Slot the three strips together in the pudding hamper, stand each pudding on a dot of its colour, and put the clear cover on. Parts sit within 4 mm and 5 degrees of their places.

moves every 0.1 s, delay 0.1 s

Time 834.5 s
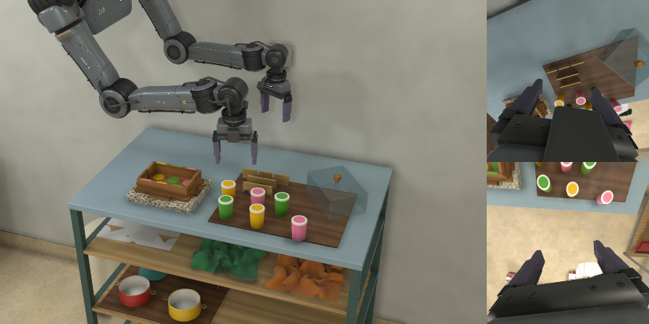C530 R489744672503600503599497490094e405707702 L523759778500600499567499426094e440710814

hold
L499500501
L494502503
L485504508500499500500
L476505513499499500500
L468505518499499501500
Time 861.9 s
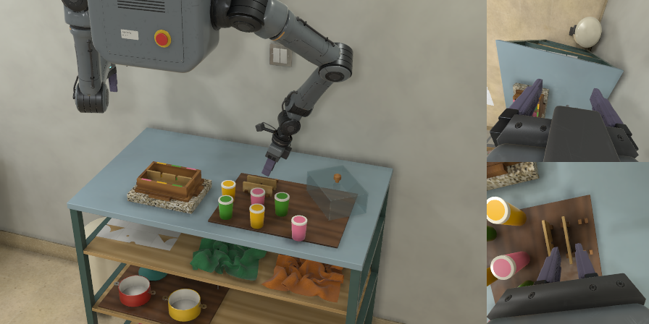C530 R516807763468594511533500594030e562684712 L370759820501600500530499596094e377720731

R500518499
R500517500
R500515500
R500512499
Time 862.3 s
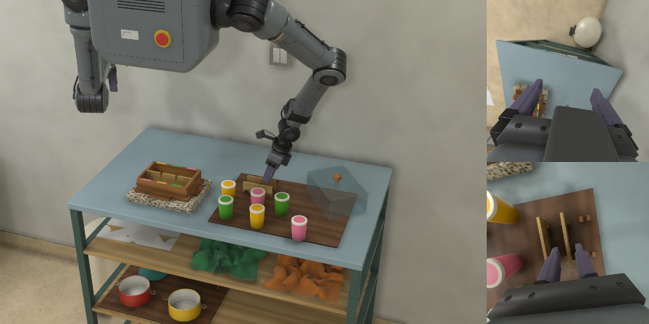C530 R516814763468594511533500594030e558688714 L370759820501600500530499596094e377720731

R500508500
R501504501500500500470
R501503500
hold
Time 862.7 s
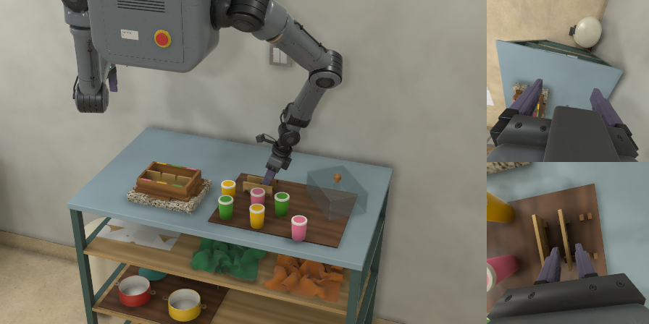C530 R516817763468594511533500594030e555690715 L370759820501600500530499596094e377720731

R499501500
R500501500
hold
hold
hold
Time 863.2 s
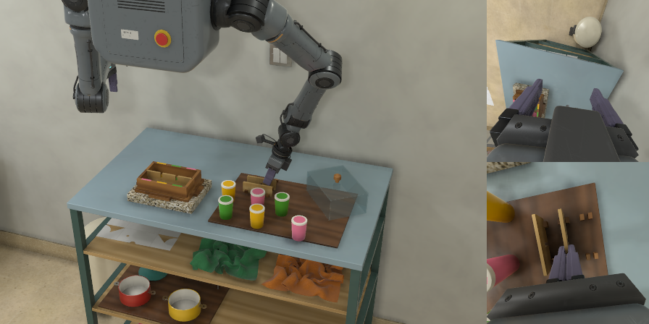C530 R516818763468594511533500594005e555690715 L370759820501600500530499596094e377720731

hold
R500491500500501500500
R497481500500503500500
R489478499500508500500
R478480499500512500500
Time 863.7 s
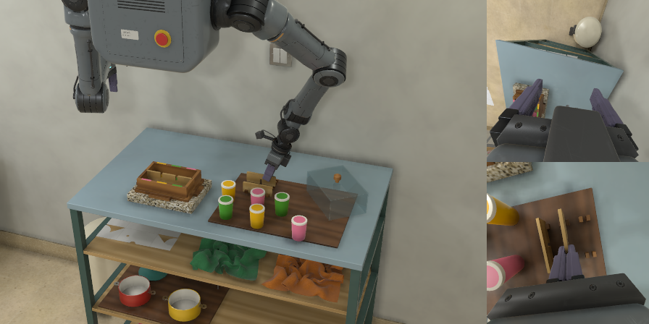C530 R515812763469594512537500593005e558688713 L370759820501600500530499596094e377720731

R469482498500515500500
R464483498500518500500
R462485497500518500500
R461487498500518500500
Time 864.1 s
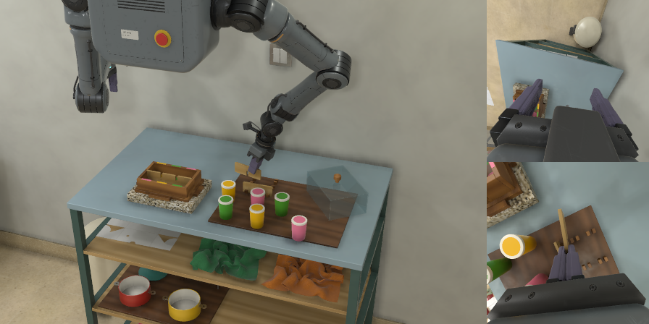C530 R501804762473594520559500581005e560688708 L370759820501600500530499596094e377720731

R461488498500518500500
R461489497501518500500
R461490497501518500500
R460491497500518501500e480520495
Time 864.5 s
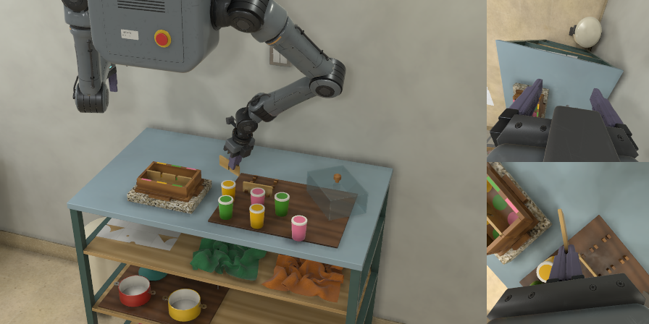C530 R484799760480594527579500562005e556693706 L370759820501600500530499596094e377720731

R461491497500517500500
R461492496500517500500
R461492497500518500500
R461493497500518500500
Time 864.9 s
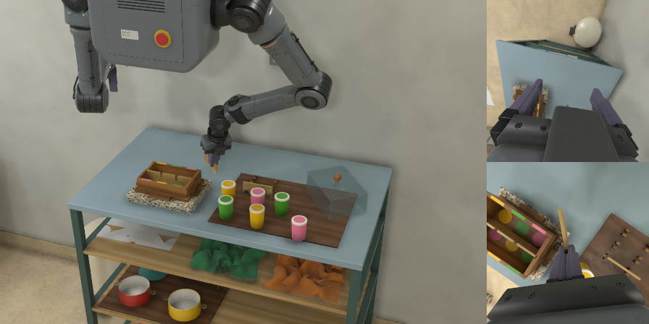C530 R466795759487594531593500538005e546702705 L370759820501600500530499595094e377720731

R460493496500518500500
R461494496501518500500
R461495496501518500500
R460495496500518500500
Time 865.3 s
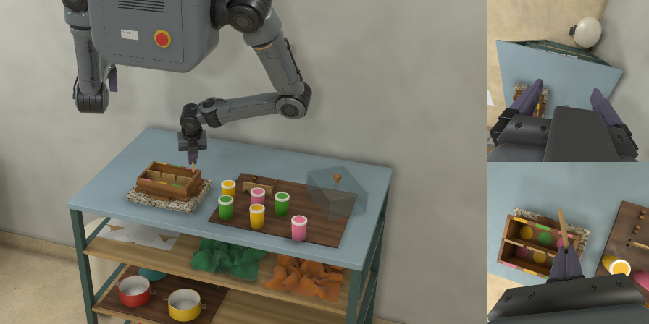C530 R448792757496594534599500511005e532710706 L370759820501600500530499596094e377720731

R460496496500517500500
R461498496500517500500
R464500497500517500500
R467503497500515500500
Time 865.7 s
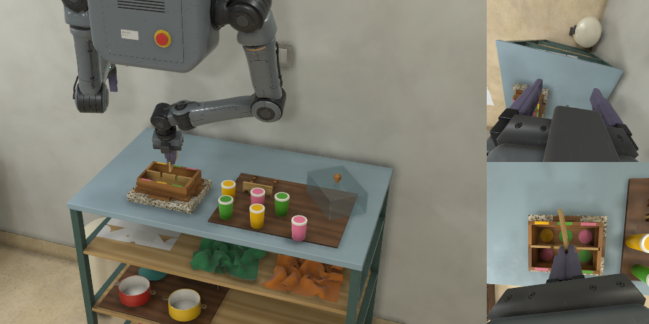C530 R431791755505594533599500483005e514715710 L370759820501600500530499595094e377720731

R475507497500512500500
R484511497500509500500
R492512499500505500500
R497511500
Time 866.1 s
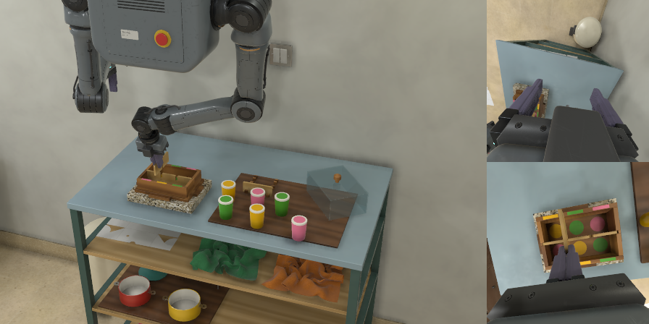C530 R421795754511594532594500467005e498716711 L370759820501600500530500596094e377720731

R500507500
hold
R500500500
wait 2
R500502500
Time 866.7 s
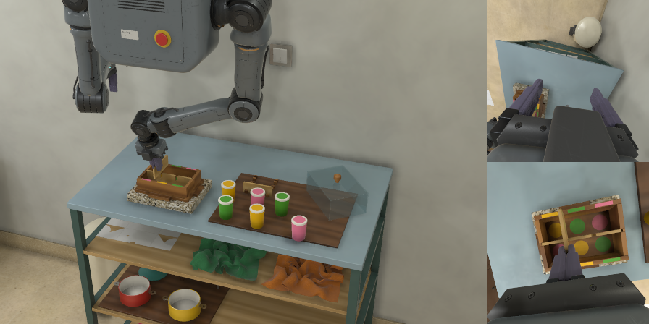C530 R421797754511594532594500466005e496716711 L370759820501600500530499596094e377720731

R501505501
R500505501
R500503500
R499501499
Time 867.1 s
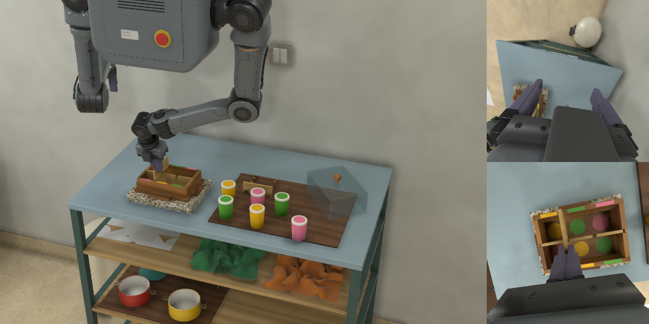C530 R421799754511594532594500466005e496716711 L370759820501600500530499596094e377720731

R500501498
R500502499
R500504500
R500505500
